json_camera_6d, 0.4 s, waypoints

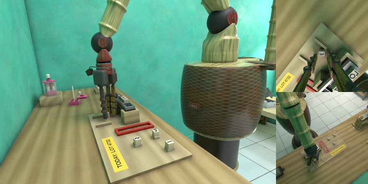R -126 81 699, 4 97 25, 42 -25 87, 34. Camera 295, -4 -97 -26
{"arm": {"position": [-0.126, 0.081, 0.699], "rotation": [-0.906, -0.070, 0.417, 0.421, -0.248, 0.872], "gripper": 0.034}}

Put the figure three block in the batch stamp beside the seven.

{"arm": {"position": [-0.126, 0.082, 0.699], "rotation": [-0.906, -0.074, 0.416, 0.421, -0.245, 0.873], "gripper": 0.000}}
